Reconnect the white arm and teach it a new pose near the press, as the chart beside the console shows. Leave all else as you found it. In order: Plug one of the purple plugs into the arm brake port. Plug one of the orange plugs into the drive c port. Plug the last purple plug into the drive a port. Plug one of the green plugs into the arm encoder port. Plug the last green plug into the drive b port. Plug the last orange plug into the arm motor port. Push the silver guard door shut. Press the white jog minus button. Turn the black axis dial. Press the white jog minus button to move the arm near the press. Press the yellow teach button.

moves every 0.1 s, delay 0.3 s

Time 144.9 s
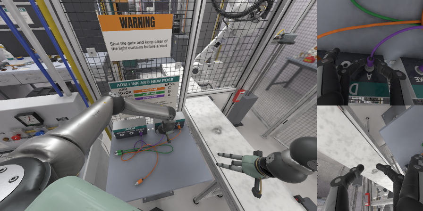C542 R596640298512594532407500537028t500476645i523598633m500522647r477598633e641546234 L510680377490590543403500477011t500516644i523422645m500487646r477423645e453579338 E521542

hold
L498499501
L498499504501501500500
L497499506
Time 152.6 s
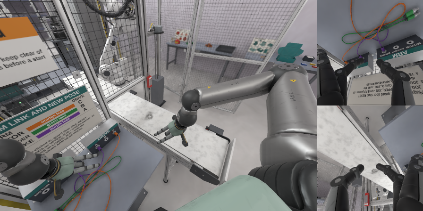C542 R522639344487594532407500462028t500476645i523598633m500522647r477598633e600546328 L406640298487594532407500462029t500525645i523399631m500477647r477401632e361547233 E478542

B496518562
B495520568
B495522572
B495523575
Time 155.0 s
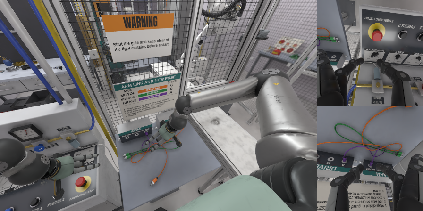C542 R506648343473593525429498429028t500476645i523598633m500522647r477598633e594552332 L406640298487594532407500462029t500525645i523399631m500477647r477401632e361547232 E478542

R475513499501481502500
R475513498501482502500
R474513497501481503500
R475513498501481503500
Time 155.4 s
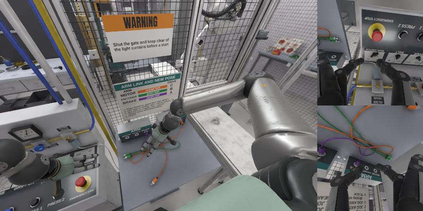C542 R494654343464592517452497412028t500476645i523598633m500522647r477598633e588555335 L406640298487594532407500462029t500525645i523399631m500477647r477401632e362547233 E478542

R475513498501482502500
R474513498501482502500e473505507
R473513498501481502500
R474512498501481502500
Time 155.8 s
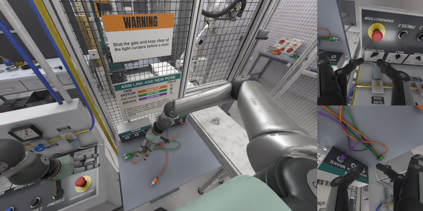C542 R483660342458590507478497402028t500476645i523598633m500522647r477598633e581560338 L406640298487594532407500462029t500525645i523399631m500477647r477401632e362547232 E478542

R475513498500482502500
R473515498501482502500
R472518498501483502500
R470525498500487502500
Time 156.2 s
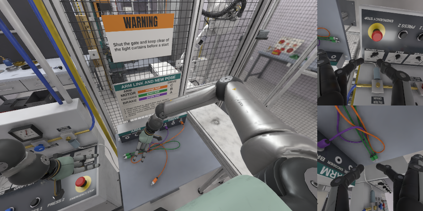C542 R471666341455589495507498400028t500476645i523598633m500522647r477598633e569562340 L406640298487594532407500462029t500525645i523399631m500477647r477401632e362547232 E478542

R470530498500492501500
R478526497501496500500
R487517498
R495508499
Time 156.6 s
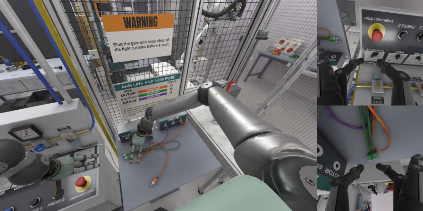C542 R458677341455588485529499404028t500476645i523598633m500522647r477598633e554568341 L406640298487594532407500462029t500525645i523399631m500477647r477401632e362547232 E478542

hold
R502499499
hold
hold
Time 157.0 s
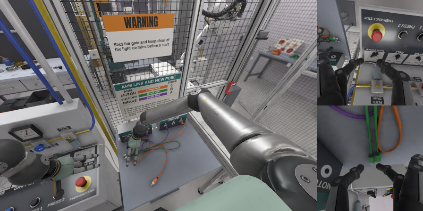C542 R452683340456588485531499405028t500476645i523598633m500522647r477598633e545574339 L406640298487594532407500462029t500525645i523399631m500477647r477401632e362547232 E478542

hold
hold
R502499500
hold
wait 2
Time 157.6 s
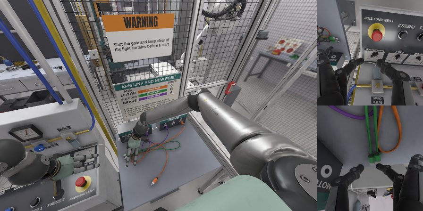C542 R452683340456588485531500405028t500476645i523598633m500522647r477598633e545574339 L406640298487594532407500462029t500525645i523399631m500477647r477401632e362547232 E478542

R501500500
R499502501500499501500
R498503501
R498503502500498500500
R498503501
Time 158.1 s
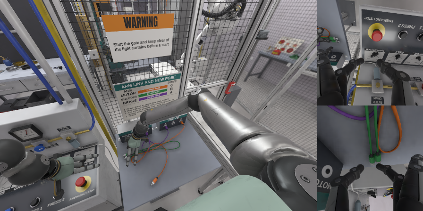C542 R452683341456588485531500405028t500476645i523598633m500522647r477598633e545575339 L406640298487594532407500462029t500525645i523399631m500477647r477401632e362547232 E478542

R499504501
R500504500500499501500
R500504500
R501505500
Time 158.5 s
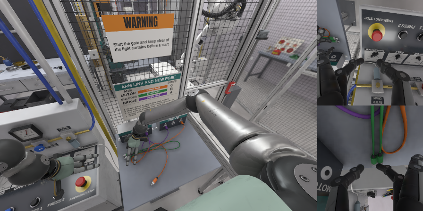C542 R451685342456588484533500406028t500476645i523598633m500522647r477598633e543576338 L406640298487594532407500462029t500525645i523399631m500477647r477401632e362547232 E478542

R501505500
R501505500
R501505499
R502506499
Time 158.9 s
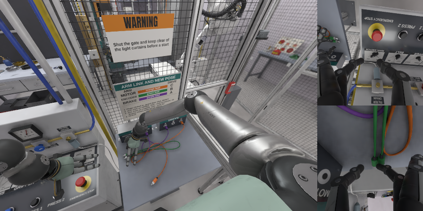C542 R451687342455588484534500406028t500476645i523598633m500522647r477598633e542577338 L406640298487594532407500462029t500525645i523399631m500477647r477401632e362547232 E478542

R501505500
R501505499
R501505499m500501501
R501505499
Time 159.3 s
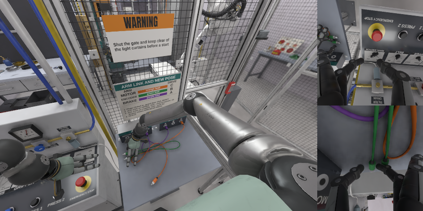C542 R451690342455588484534500406028t500476645i523598633m500522646r477598633e541579337 L406640298487594532407500462029t500525645i523399631m500477647r477401632e362547232 E478542

R501499499m500502501
hold
Rt500499500
hold
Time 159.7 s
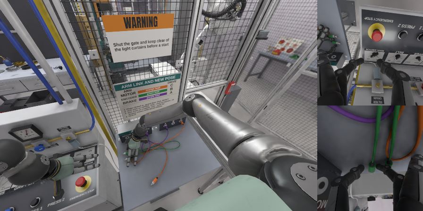C542 R450691343455588484534500406027t500477645i523598633m500521647r477598633e540580337 L406640298487594532407500462029t500525645i523399631m500477647r477401632e362547233 E478542

hold
Rm500500499
R501500498
R501501499
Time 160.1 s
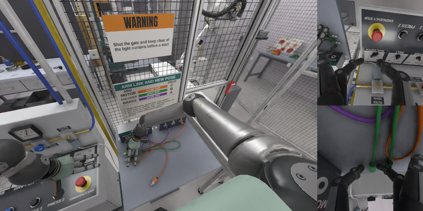C542 R451691342456588483534500406029t500476645i523598633m500523647r477598633e541580337 L406640298488594532407500462029t500525645i523399631m500477647r477401632e362547232 E478542

R501501499
hold
hold
R502502499m500501501
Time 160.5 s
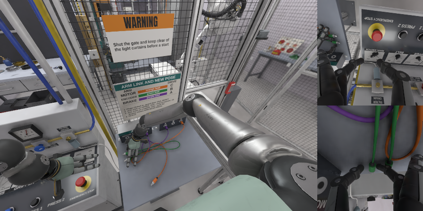C542 R450691342455588484534500406028t500476645i523598633m500522646r477598633e540580337 L406640298487594532407500462029t500525645i523399631m500477647r477401632e362547232 E478542

Rt500501501m500500501
Rt500504500m500496500
hold
Rt500505500m500495500
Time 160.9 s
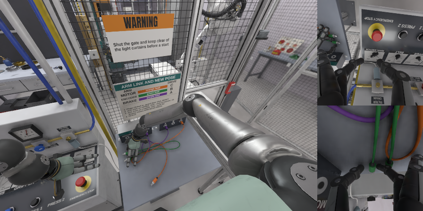C542 R450691342455588484534500406028t500476645i523598633m500522646r477598633e540580337 L406640298487594532407500462029t500525645i523399631m500477647r477401632e362547232 E478542

Rt500505500m500495500
Rt500505500
Rt500505500m500495500
Rt500505500m500495500
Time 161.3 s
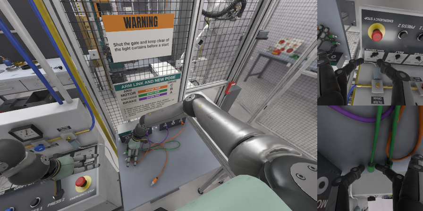C542 R450691343455588484534500406023t500478645i523598633m500519646r477598633e541580337 L406640298487594532407500462029t500525645i523399631m500477647r477401632e362547232 E478542

Rt500505500m500495500
Rt500506498i500504496m500493497r500504496
Rt500516493i500502498m500477488r500502498
Rt500526486i500499501m500464477r500499501
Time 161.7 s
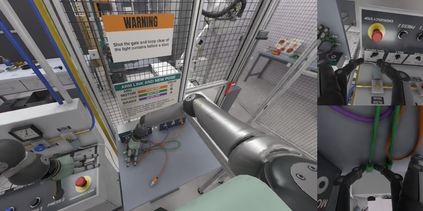C542 R450691343455588484534501406015t500481645i523598633m500514647r477598633e541580337 L406640298487594532407500462029t500525645i523399631m500477647r477401632e362547233 E478542

R502501498t500528484i500496503m500462474r500496503
R502494498t500528485i500495504m500462475r500495504
R502485498i500495504r500495504
R501476500t500522490i500494504m500468482r500494504
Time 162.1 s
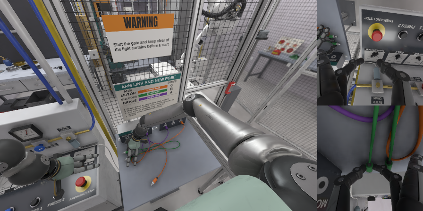C542 R450691343455588484534501406011t500483645i523596635m500512646r477596635e541580337 L406640298487594532407500462029t500525645i523399631m500477647r477401632e362547232 E478542

R501473500t500516493m500476488
R501481500t500512495i500496502m500482492r500496502
R501493499i500496502r500496502
Ri500496502r500496502
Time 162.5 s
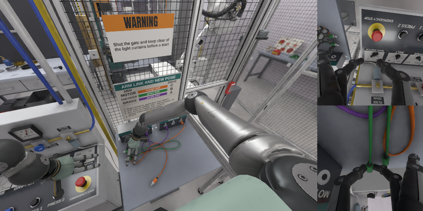C542 R451686342455588484534500406010t500484644i523591639m500512646r477591639e543577338 L406640298487594532407500462029t500525645i523399631m500477647r477401632e362547232 E478542

Ri500495503r500495503
R501498499
R503493499500502500500
R504486500500506500500
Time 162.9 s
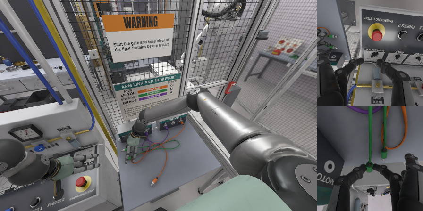C542 R451681342455588484534500406011t500483644i523585642m500512646r477585642e544574339 L406640298487594532407500462029t500525645i523399631m500477647r477401632e362547232 E478542

R506477500500511499500
R509471499500514499500
R510475500500516500500
R510484500500518500500e513492502
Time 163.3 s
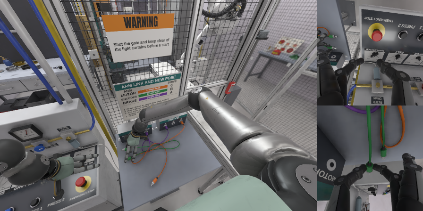C542 R451679342455588485530500405011t500483644i523582644m500512646r477582644e546573340 L406640298488594532407500462029t500525645i523399631m500477647r477401632e362547232 E478542

R509493500500518499500e510499500
R508498500500518499500t500515494i500501499m500479490r500501499e507505499
R509501499500519499500t500513495m500481492e506506499
R509501499500518499500i500500499r500500499e502506499
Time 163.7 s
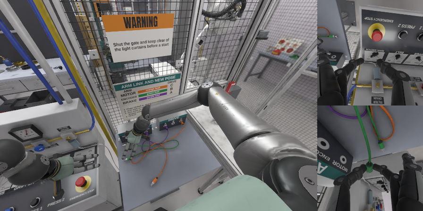C542 R455669343453588497506500400011t500483644i523581644m500512646r477581644e554568341 L406640298487594532407500462029t500525645i523399631m500477647r477401632e362547232 E478542

R509501499500518499500i500498501r500498501e501506499
R509501500500518500500i500497501r500497501e501505499
R509501499500518500500
R509500500500519499500
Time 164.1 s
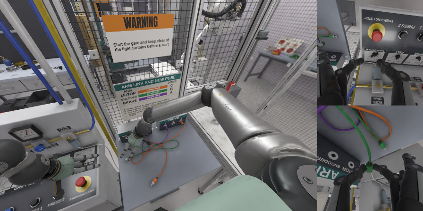C542 R458669343456589509479499402011t500483644i523582644m500512646r477582644e557570341 L406640298487594532407500462029t500525645i523399631m500477647r477401632e362547232 E478542

R508500500499519499500
R508501500500518499500t500515494i500499500m500479490r500499500
R508501499500518499500t500513495m500481491
R509501499500518499500
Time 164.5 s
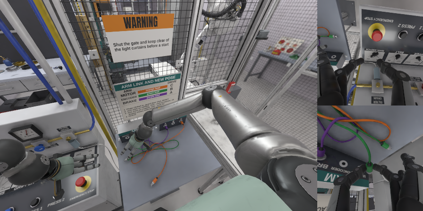C542 R462669344460589521453499412011t500483644i523579645m500512646r477579645e558572340 L406640298487594532407500462029t500525645i523399631m500477647r477401632e362547232 E478542

R508500500500518499500e489505499
R508501500500519500500e488504499
R509501500500519499500
R508502501500518499500
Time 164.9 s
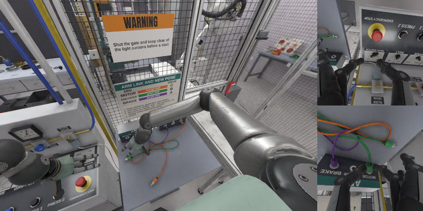C542 R465670344468590530431499428011t500483644i523577645m500512646r477577645e555575340 L406640298487594532407500462029t500525645i523399631m500477647r477401632e362547232 E478542

R505505507500517499500
R501510513499515499500
R497514520500510500500
R493516524500504500500
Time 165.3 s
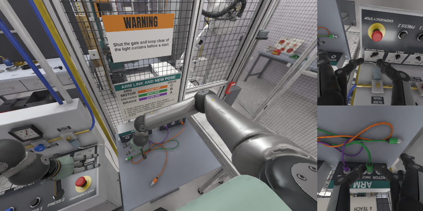C542 R468671345478590537413500450011t500483645i523578645m500512646r477578645e550577339 L406640298487594532407500462029t500525645i523399631m500477647r477401632e362547232 E478542

R494515521500501500500t500515494m500479490
R496510515t500517492m500475487
R498504508t500520491m500471484
Rt500515494i500499501m500479490r500499501
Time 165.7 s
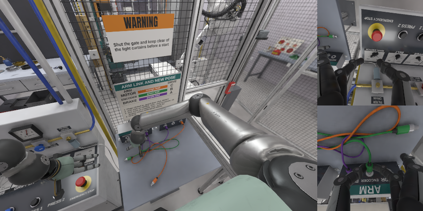C542 R467677353485591539407500464011t500483645i523578645m500512646r477578645e545581338 L406640298487594532407500462029t500525645i523399631m500477647r477401632e362547232 E478542

Rt500513495m500481492
R502499499
hold
hold
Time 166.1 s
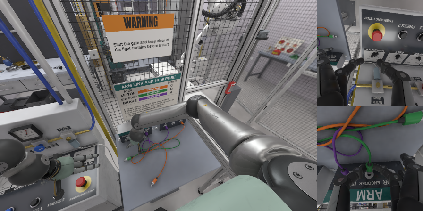C542 R465680357485591539407500464011t500483644i523577645m500512646r477577645e544582337 L406640298487594532407500462029t500525645i523399631m500477647r477401632e362547232 E478542

hold
hold
hold
hold
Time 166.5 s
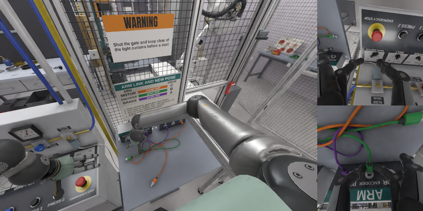C542 R466680357485591539407500464011t500483644i523577646m500513646r477577646e544582337 L406640298487594532407500462029t500525645i523399631m500477647r477401632e362547232 E478542

hold
R501499500501499500500
R502500501501498501500
R503500503502496501500
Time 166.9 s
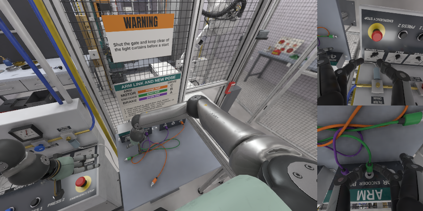C542 R466680357485591539407500464011t500483644i523577646m500513646r477577646e544582337 L406640298487594532407500462029t500525645i523399631m500477647r477401632e362547232 E478542

R503500504502495501500e504495502
R502500505502496501500
R501500505
R499499504501499501500
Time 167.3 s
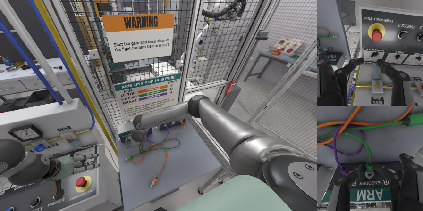C542 R466680359483590541408500460011t500483644i523577646m500513646r477577646e546582337 L406640298487594532407500462029t500525645i523399631m500477647r477401632e362547232 E478542

R498499504
R500499504
hold
R501499500500500500500
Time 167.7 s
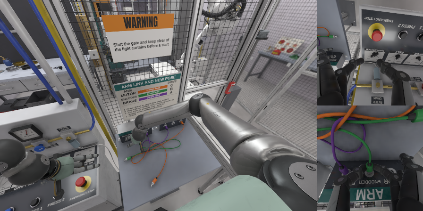C542 R465680361480589542410500457011t500483644i523577646m500513646r477577646e546581338 L406640298487594532407500462029t500525645i523399631m500477647r477401632e362547232 E478542

hold
hold
hold
hold
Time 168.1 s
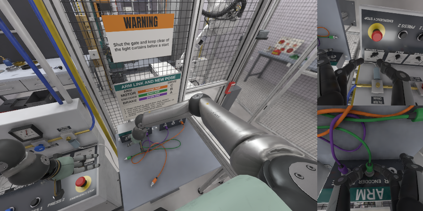C542 R465681362480589541410500457011t500483644i523577646m500513646r477577646e546580338 L406640298487594532407500462029t500525645i523399631m500477647r477401632e362547232 E478542

hold
hold
hold
R501499500
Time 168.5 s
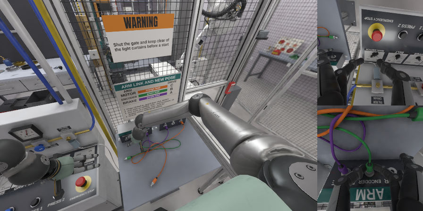C542 R465681362480589541410500457011t500483644i523577646m500513646r477577646e546581338 L406640298487594532407500462029t500525645i523399631m500477647r477401632e362547232 E478542

R500499503500499500500
R499499505
R499498506t500514494i500501499m500479489r500501499
R499498507500499500500t500517493m500475487
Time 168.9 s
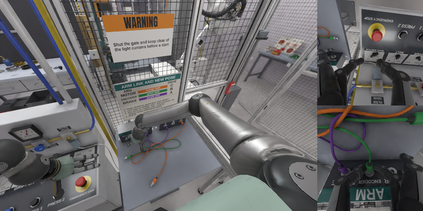C542 R465681362480589541410500457011t500483644i523577646m500513646r477577646e546581338 L406640298487594532407500462029t500525645i523399631m500477647r477401632e362547232 E478542

R498499507t500520491m500471484
R498498509501499501500t500523489i500501500m500468481r500501500
R497498510t500525488m500465478
R497498511501499501500t500527486m500461475
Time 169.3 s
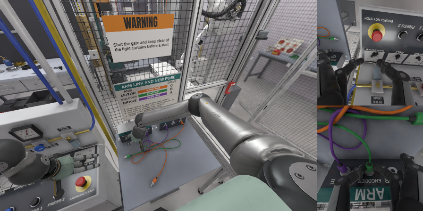C542 R465681364480589540411501455011t500483644i523577645m500512646r477577645e546580338 L406640298487594532407500462029t500525645i523399631m500477647r477401632e362547233 E478542

hold
R498498508
hold
hold
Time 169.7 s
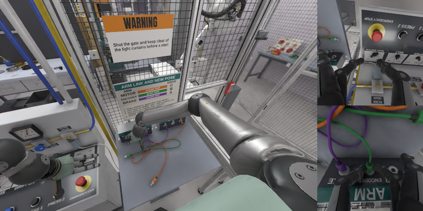C542 R464681365479589540411500454010t500484644i523578645m500512646r477578645e545580339 L406640299487594532407500462029t500525645i523399631m500477647r477401632e361547233 E478542

hold
hold
hold
R499498504
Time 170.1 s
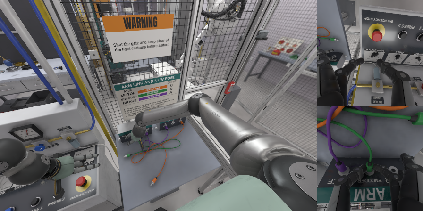C542 R464681366479589540411500454010t500484644i523578645m500512646r477578645e545580339 L406640299487594532407500462029t500525645i523399631m500477647r477401632e361547233 E478542

R500498501
R501498498
R502499496
R502499496
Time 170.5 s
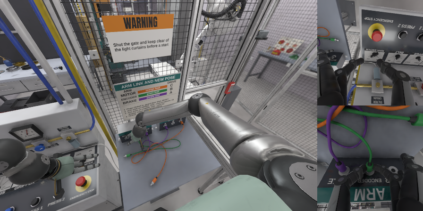C542 R464681365479589540411500454010t500484644i523578645m500512646r477578645e546580338 L406640299487594532407500462029t500525645i523399631m500477647r477401632e362547233 E478542

hold
hold
Rt500514494m500478490
Rt500501500m500499500
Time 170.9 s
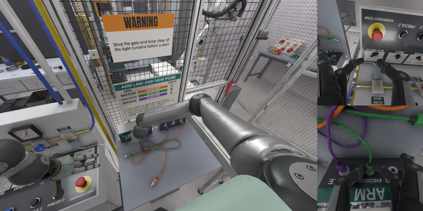C542 R464681364479589541411500454010t500484644i523578645m500512646r477578645e547580337 L406640298488594532407500462029t500525645i523399631m500477647r477401632e362547232 E478542

Rt500499500m500501500
hold
Rt500500499m500500499
Rt500500499m500500499
Rt500496499i500502499m500504499r500502499
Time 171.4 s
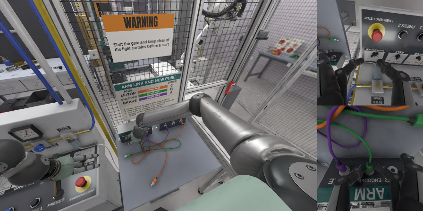C542 R464681364479589541411500454014t500482645i523578645m500514647r477578645e547580338 L406640298487594532407500462029t500525645i523399631m500477647r477401632e362547232 E478542

Rt500492500i500513493m500509500r500513493
Ri500514492r500514492
Rt500496501i500514492m500505501r500514492
R501495499t500500501i500513491r500513491
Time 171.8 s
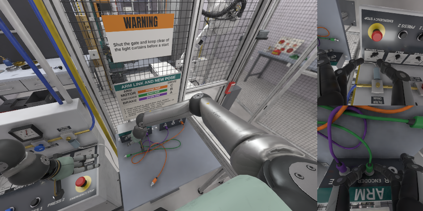C542 R465681364479589541411500454016t500481644i523578645m500515646r477578645e547580338 L406640298487594532407500462029t500525645i523399631m500477647r477401632e362547232 E478542

R502487498i500510492r500510492
R504478495t500501500
R506471488i500504496r500504496e504485504
R507470480500498500500i500504496r500504496e507483505
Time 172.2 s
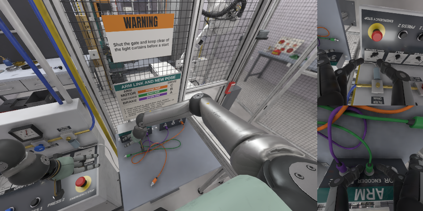C542 R464680363479589541411500454030t500475645i523596635m500523646r477596635e547580338 L406640298487594532407500462029t500525645i523399631m500477647r477401632e362547232 E478542

R508472475500494500500i500504496r500504496
R506480477500489500500
R501492485500485500500
R497502492500483500500
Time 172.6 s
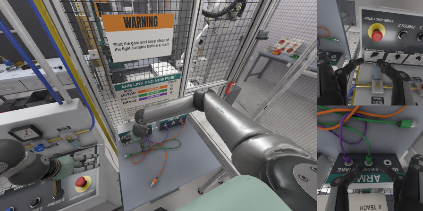C542 R466669358478589541412500453029t500476645i523598633m500523647r477598633e550574340 L406640298487594532407500462029t500525645i523399631m500477647r477401632e362547232 E478542

R496504494500481500500r500506494
R496504493500481500500i500504496
R496503493500482501500
R496503493500482501500r500504496e506497500
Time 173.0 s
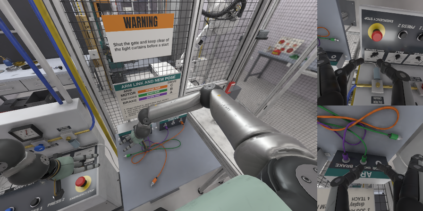C542 R466665352470589536423500436029t500476645i523598633m500523647r477598633e556571341 L406640298487594532407500462029t500525645i523399631m500477647r477401632e362547233 E478542

R497504493500482501500
R496504494500482500500i500504496
R497505493499482500500
R496503493499482501500
